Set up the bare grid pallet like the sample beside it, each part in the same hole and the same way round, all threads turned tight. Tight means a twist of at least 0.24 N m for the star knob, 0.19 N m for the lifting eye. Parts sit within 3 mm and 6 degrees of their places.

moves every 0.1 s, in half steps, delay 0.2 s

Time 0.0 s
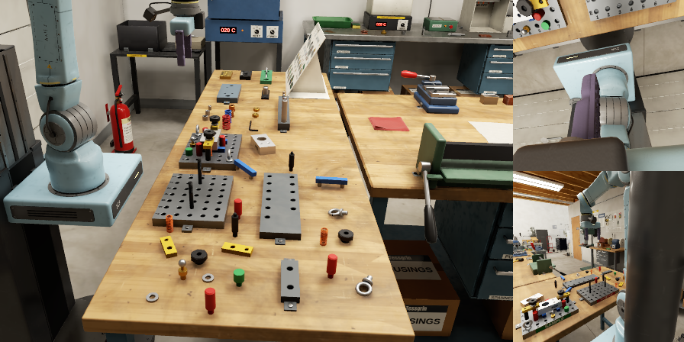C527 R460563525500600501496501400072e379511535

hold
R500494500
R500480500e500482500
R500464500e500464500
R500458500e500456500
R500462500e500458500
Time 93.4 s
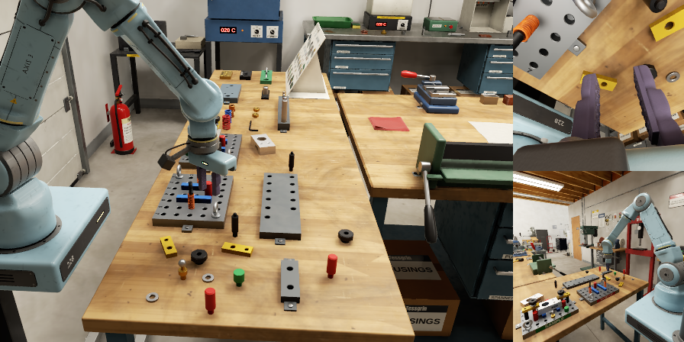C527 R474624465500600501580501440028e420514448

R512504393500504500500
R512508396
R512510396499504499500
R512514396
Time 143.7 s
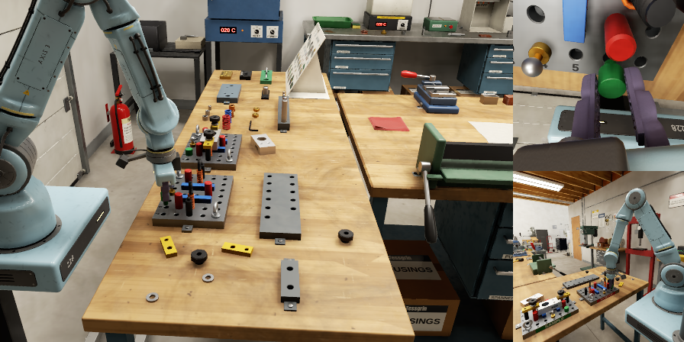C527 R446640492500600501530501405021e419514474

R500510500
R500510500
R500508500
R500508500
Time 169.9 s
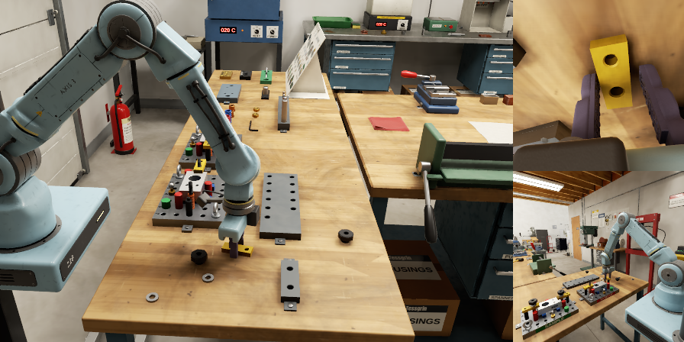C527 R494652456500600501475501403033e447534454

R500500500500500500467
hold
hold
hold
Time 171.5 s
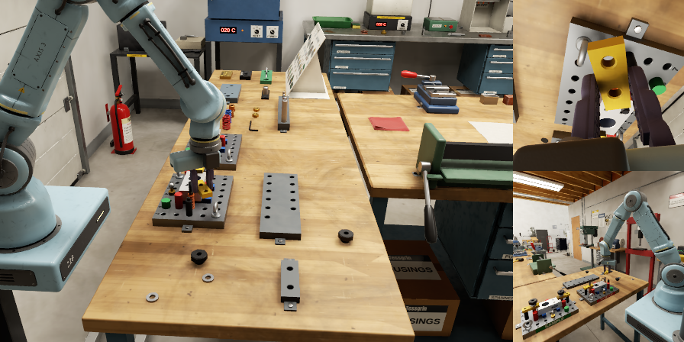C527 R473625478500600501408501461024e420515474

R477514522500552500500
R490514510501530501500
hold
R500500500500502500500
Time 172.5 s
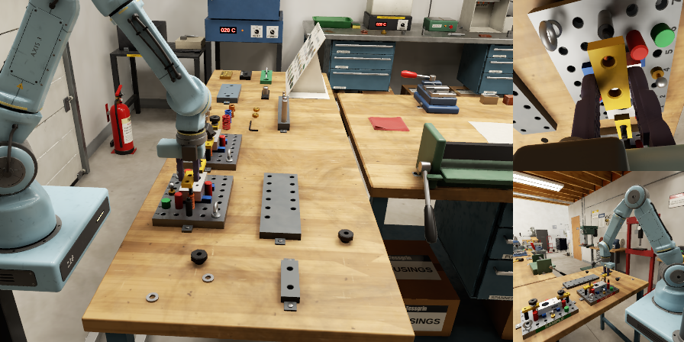C527 R465626486500600501400500504024e413513481

R500510500
R499510499
R500510500
R500512500
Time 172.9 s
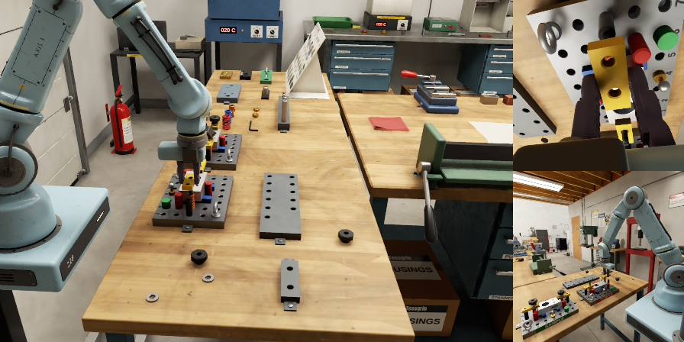C527 R466628486500600500400500504024e415514482

R500510500
R500510500
R500510500
R500510500
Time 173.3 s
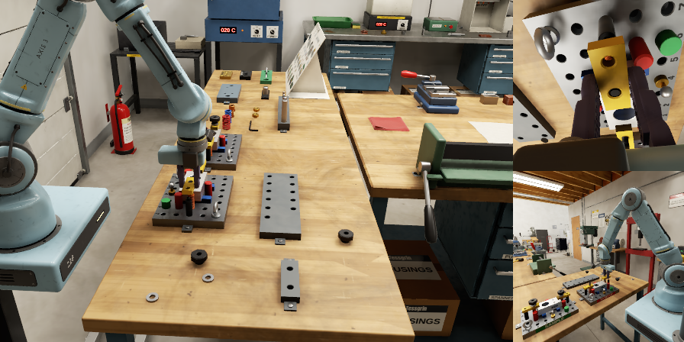C527 R466631486500600500400500504024e416515483

R500510500
R500510500
R500510500
R500510500
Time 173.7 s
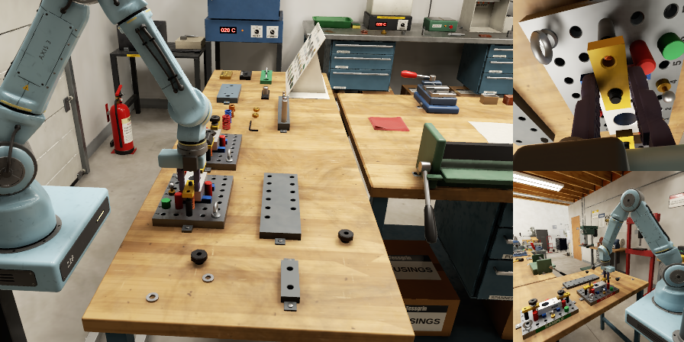C527 R465633486500600500400500504024e418516484

R500512500
R500512500
R500510500
hold
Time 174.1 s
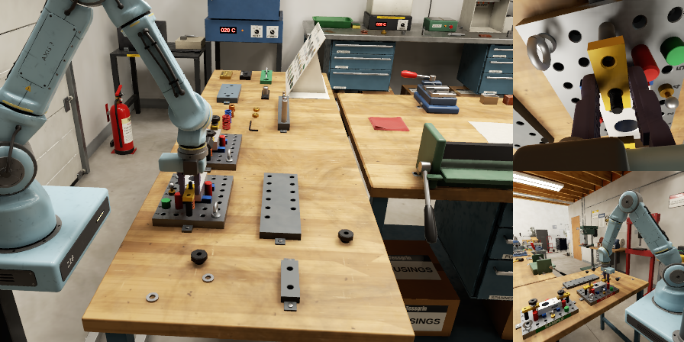C527 R466636486500600500400500504024e421517484

hold
R500500500
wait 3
R500500500500500500510
R500500500500500500509
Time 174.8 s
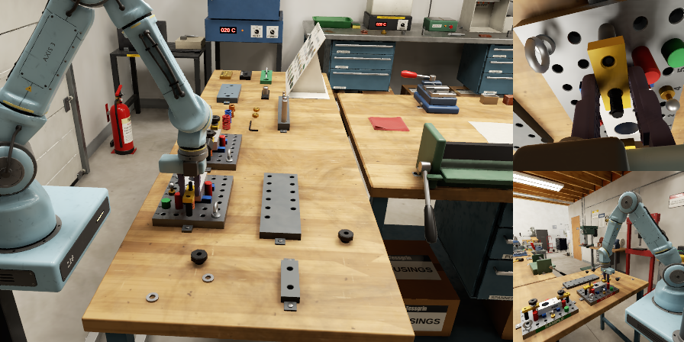C527 R466636486500600500400500504024e421517484

hold
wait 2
R503498500
R503488500
R501468499
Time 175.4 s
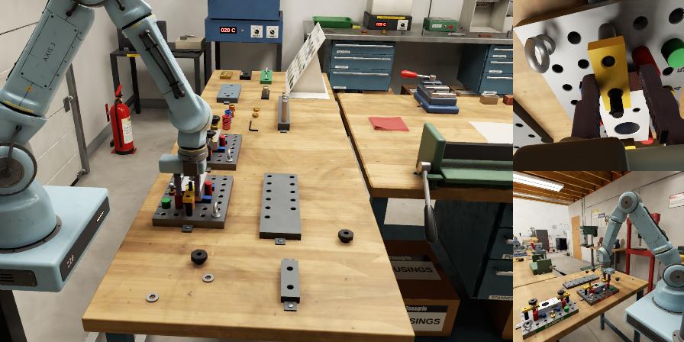C527 R466636486500600500400500504033e421517484

R500444500500498500500
R501422499500496500500
R506424481500490500500
R515456446500478500500
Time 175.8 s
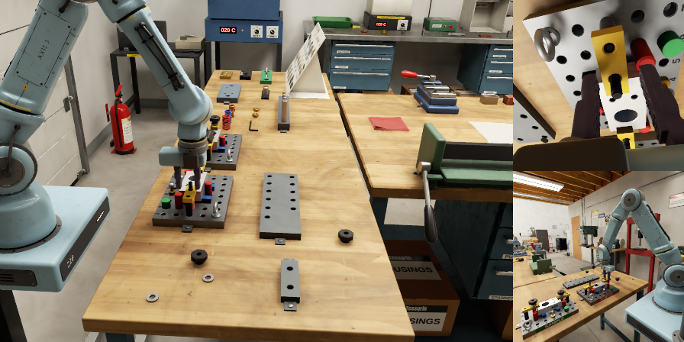C527 R466630486500600500400500504033e416514483

R525492414500472500500
R529518401500474500500
R531530400500478500500
R531536403500482500500
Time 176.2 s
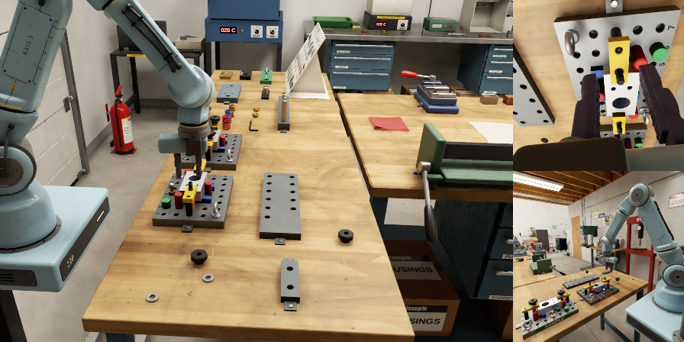C527 R469620475500600500401500490033e411511475

R528540403500482500500
R525546406500482500500
R527550410500482500500
R527558413500480500500
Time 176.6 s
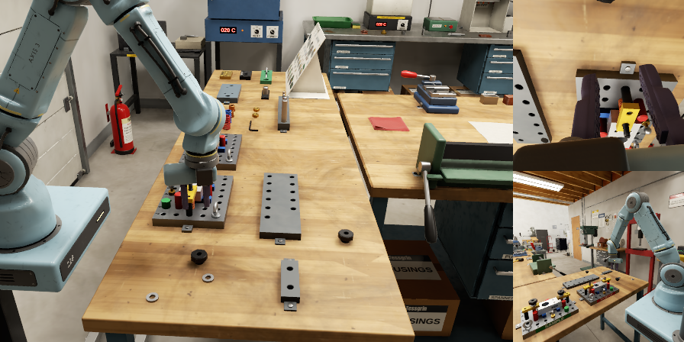C527 R476628451500600500404500473033e426517463

R523560423500478500500
R515560443500478500500
R509546467500482500500
R504522490
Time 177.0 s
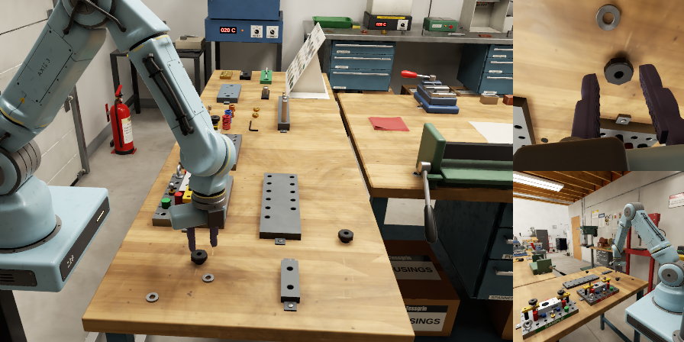C527 R481639435500600501408500460033e435523453

R501506499
hold
hold
R500508500499500499500
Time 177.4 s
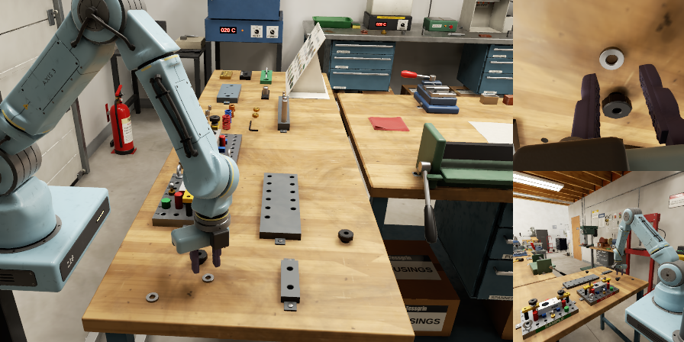C527 R482645431500600501412500453033e439528449

R501518501
R500524503
R500526500
R499524499
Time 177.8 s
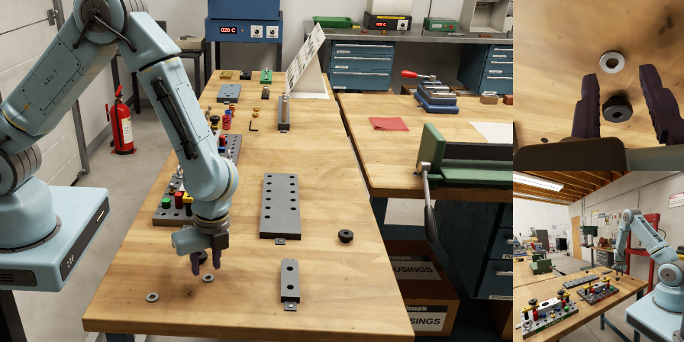C527 R482648431500600500412500453033e441529449

R499520499
hold
R500502500
hold
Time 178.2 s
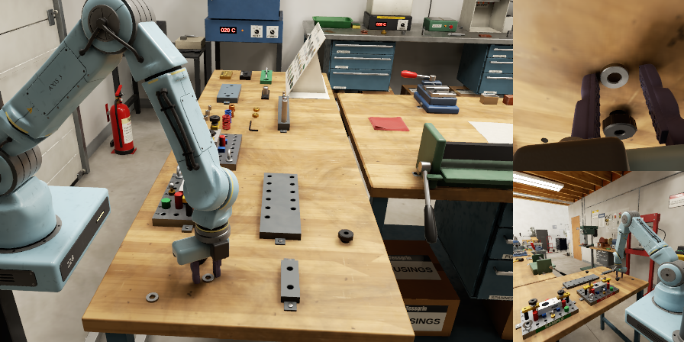C527 R482652431500600500412500453033e443531448

hold
R500500500500500500487
hold
hold
hold
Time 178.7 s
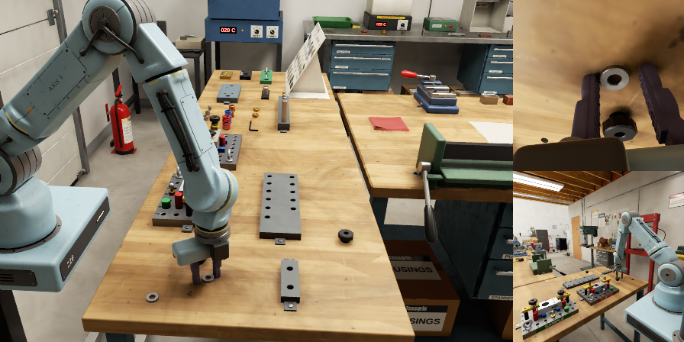C527 R482653431500600500412500453025e444532448

R500496500
R499478504500500500495
R495458514
R487444537
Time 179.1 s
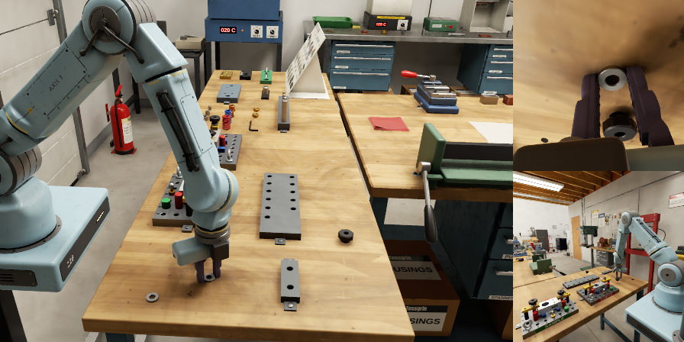C527 R482652431500600500412500453023e443530448

R482440563
R479442579
R476450584
R476456584
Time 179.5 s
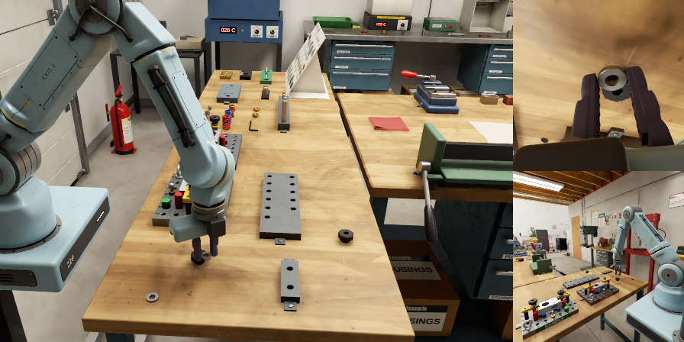C527 R480641439501600500412501453023e436524455

R475460589
R475464589
R475468591
R472472594
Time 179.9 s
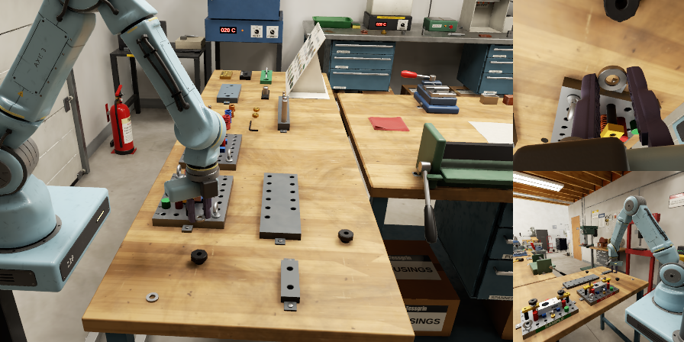C527 R474631457500600500412500453023e425516466

R472476594
R476484584500502500500
R478496576
R485508554
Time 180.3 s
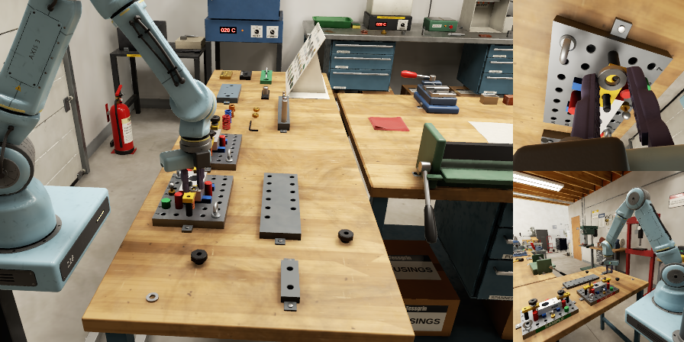C527 R469625477500600500412500453023e415512475

R493516531
R496512513
hold
R500500500
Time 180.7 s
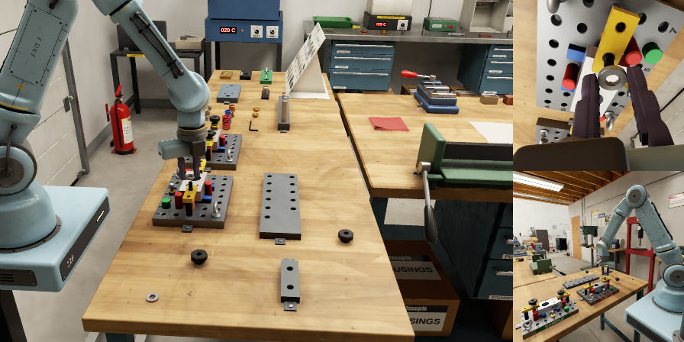C527 R465627490500600500411500454023e414513481

hold
hold
hold
R500502500
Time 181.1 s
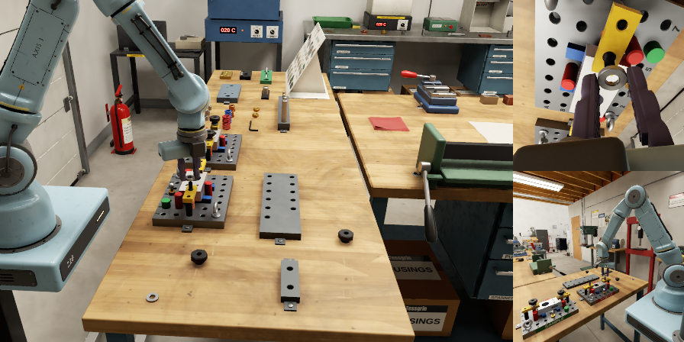C527 R465627490500600500411500454023e414513481

R503506500
R503510500
R501510501
R500510500
R500510500
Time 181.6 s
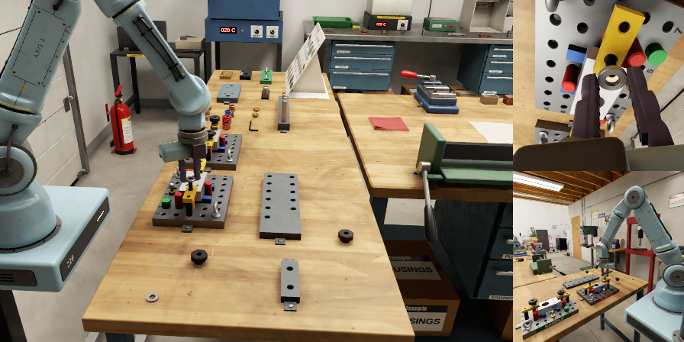C527 R465628490500600500411500454023e415514481

R500512500
R500510500
R500510500
R500510500
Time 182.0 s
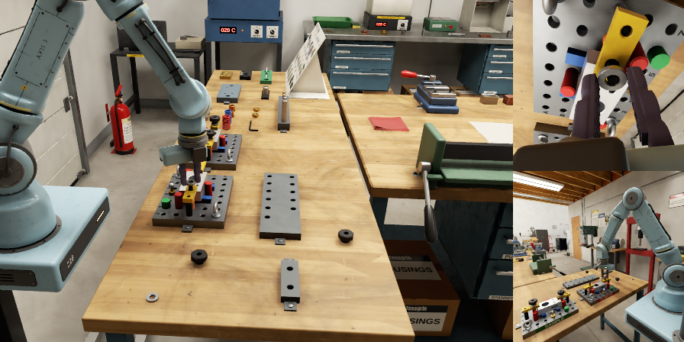C527 R465630490500600500411500454023e416514482

R500512500
R500512500
R500510500
R500510500
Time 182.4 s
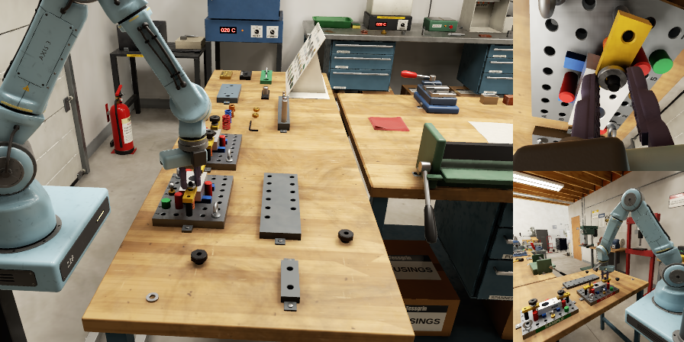C527 R465632490500600500411500454023e418516483

R500508500
hold
hold
R500500500
hold
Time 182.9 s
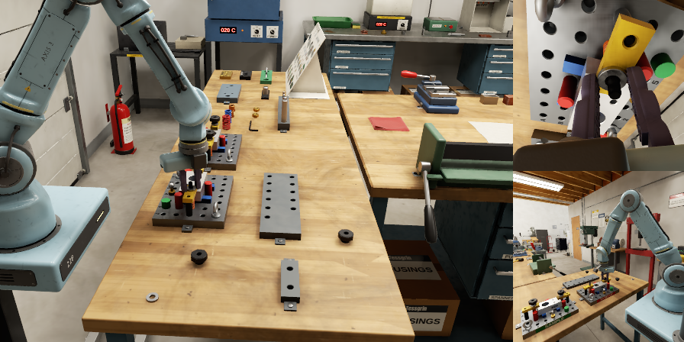C527 R465634490500600500411500454023e419516483

hold
hold
R500500500500500500510
hold
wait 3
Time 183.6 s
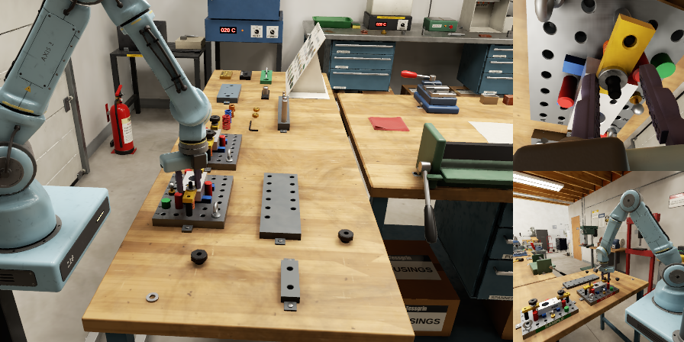C527 R465634490500600500411500454033e419516483

R501498501
R503488500
R503468500
R498450493500498500500
R496438475500492500500
R494444451500488500500
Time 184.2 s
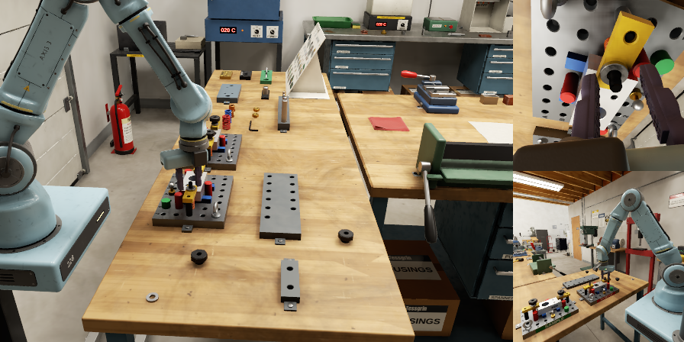C527 R466631490500600500411500454033e417515482

R492470421500486500500
R487498403501486501500
R488516396501488501500
R487520397500490500500
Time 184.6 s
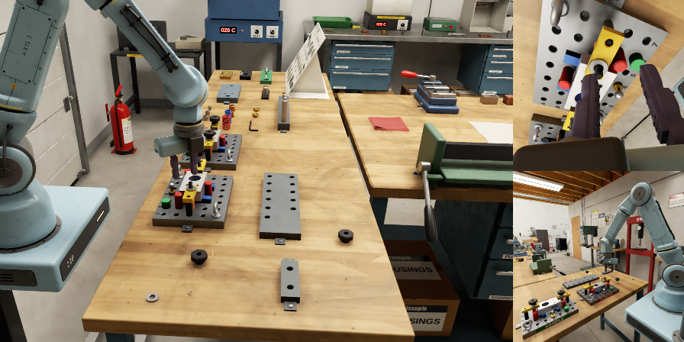C527 R464620480501600500415500447033e409510474

R485524399499490499500
R487528400500490500500
R488532401499490501500
R488536401499490501500
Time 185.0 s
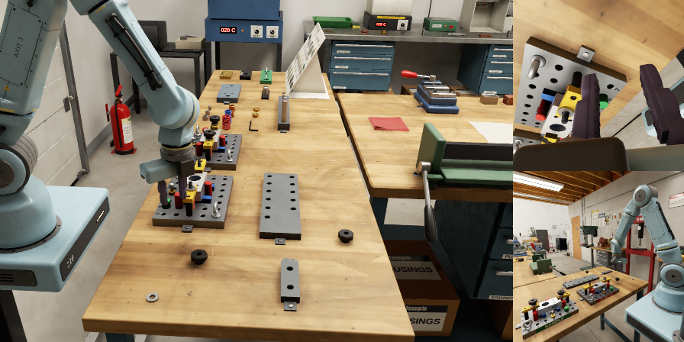C527 R461625457501600501420501440033e411509464

R485538404500490500500
R487542403500490500500
R488548407500488500500
R490552420500488500500
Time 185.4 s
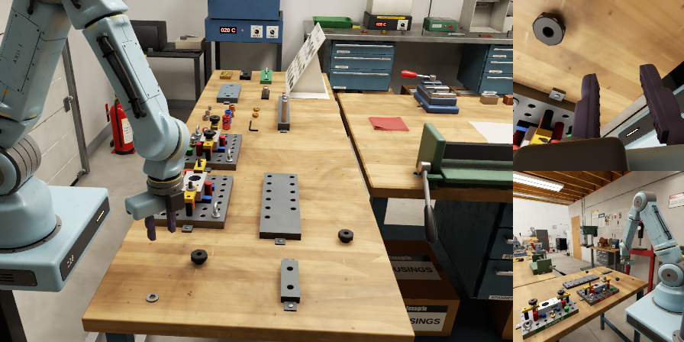C527 R459632436500600501425501434033e418513453

R492550441499488499500
R495540465499490499500
R498522484500494500500
hold
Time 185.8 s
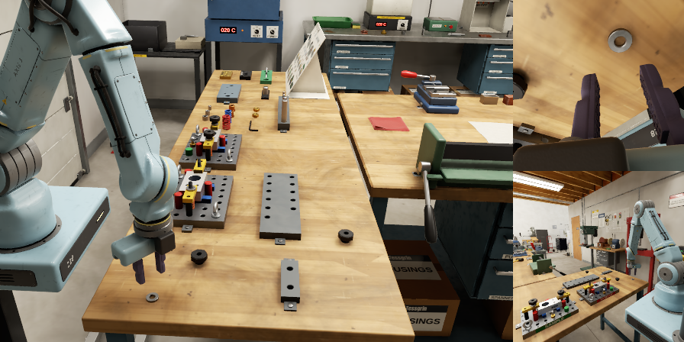C527 R457643419500600501431501428033e426519439

hold
hold
R500500500
R500504500
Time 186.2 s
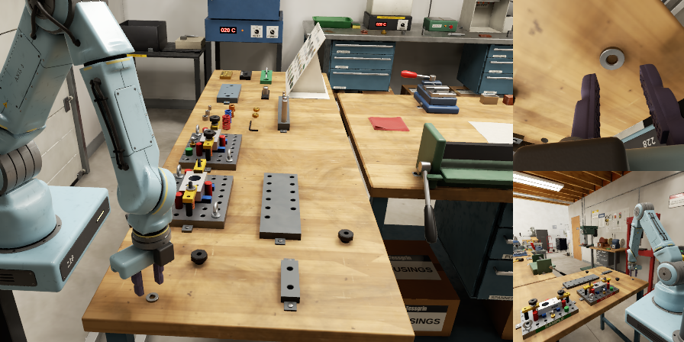C527 R456646417500600501433501426033e428521436

R501512501
R501520501499500499500
R500524500
R499526499
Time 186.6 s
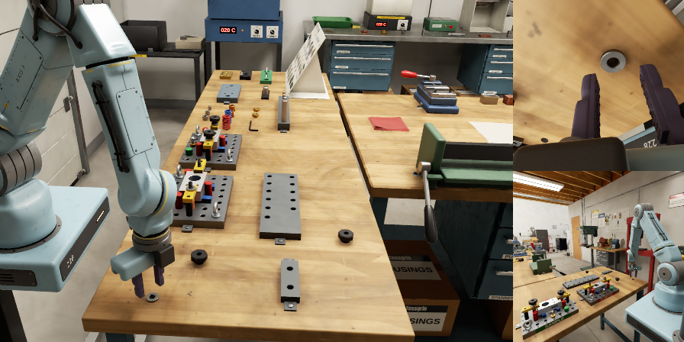C527 R457647417500600501433501426033e428522435

R499522499
R499514499
R500506500
hold
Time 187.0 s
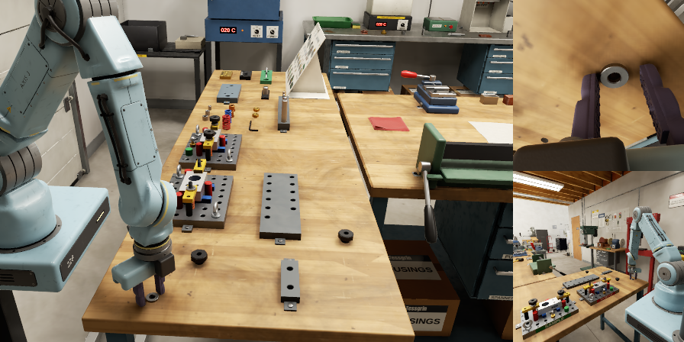C527 R456652417501600500433501426033e432525433

hold
hold
R500500500499500501486
hold
R500500500500500500500
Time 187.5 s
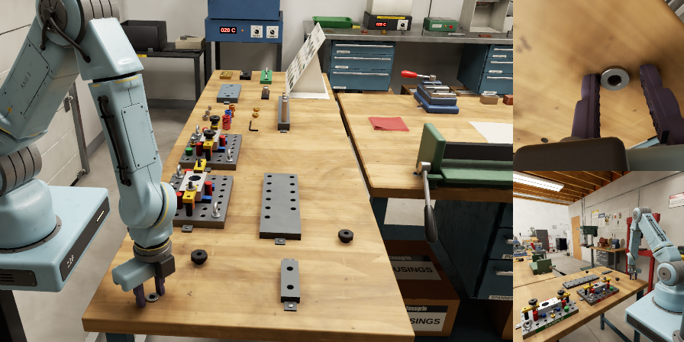C527 R457653417501600500433501426033e432525432

hold
R500492503
R500470511500498500495
R501450528500496500500
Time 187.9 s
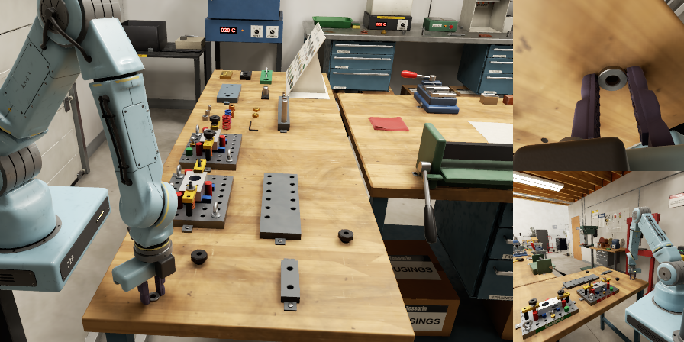C527 R457653417500600500433500426023e433525433

R505440559500496500500
R510442586500494500500
R510450600
R508458603501496501500
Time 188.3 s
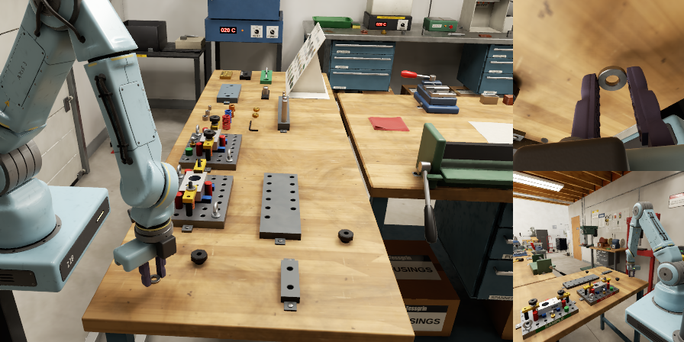C527 R457644424500600500435500424023e427519441

R509462604501496501500
R511466606500496500500
R509470604500496500500
R511472606500496500500
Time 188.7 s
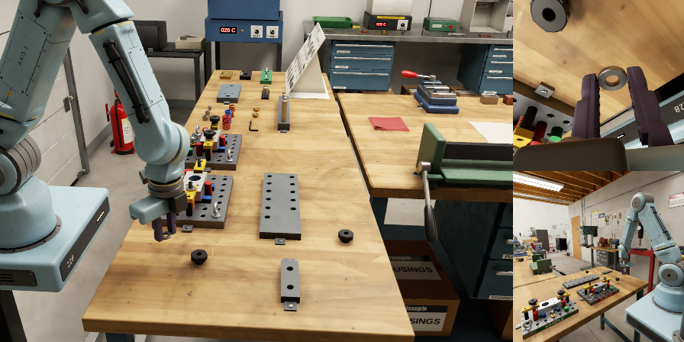C527 R459634446500600500437500422023e419513457

R511474606
R511476606500496500500
R509478607
R509482607503496500500
